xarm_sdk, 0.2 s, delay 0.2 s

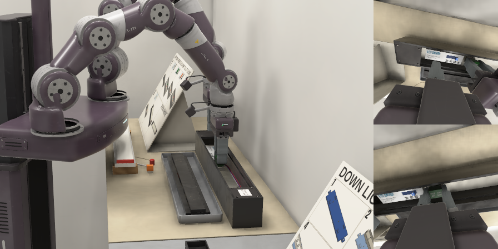R 432 79 911, -1 0 -100, 34 -94 0, 31. L 386 197 966, -1 0 -100, 34 -94 0, 0. Base. Camera 684 -1525 1430, -21 94 -25, 98 22 1
right.set_servo_cartesian([431.9, 78.7, 910.5, 179.9, 0.4, 20.0])
right.set_gripper_position(278)
left.set_servo_cartesian([386.2, 196.9, 966.5, -179.7, 0.4, 20.0])
left.set_gripper_position(0)
base.move(0.0, 0.0, 0.0)

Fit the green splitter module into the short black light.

right.set_servo_cartesian([431.1, 77.9, 900.6, 180.0, 0.4, 19.9])
right.set_gripper_position(0)
left.set_servo_cartesian([386.2, 196.9, 966.5, -179.7, 0.3, 20.0])
base.move(0.1, 0.0, 0.0)
